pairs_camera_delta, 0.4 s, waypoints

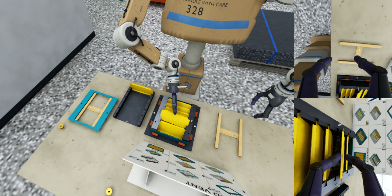R 145 69 749, 7 100 6, -24 7 -97, 9, tips 0 -13 145, 0 12 146. L 510 54 684, -8 55 83, -23 80 -55, 55, tips 0 36 146, 0 -36 147. Base. Camera 740, -1 -57 -82

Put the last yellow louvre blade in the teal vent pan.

R: position x=-105 y=-90 z=+55 rotation rx=+26.1 ry=+8.5 rz=-5.9 grip=+8 thumb thumb_x=+0 thumb_y=-4 thumb_z=+1 index index_x=+0 index_y=+5 index_z=+0 | L: position x=-1 y=-1 z=+0 rotation rx=+0.0 ry=+0.1 rz=+0.0 thumb thumb_x=+0 thumb_y=+0 thumb_z=+0 index index_x=+0 index_y=+0 index_z=+0 | base forward=+0 left=+0 turn_left=+0.0
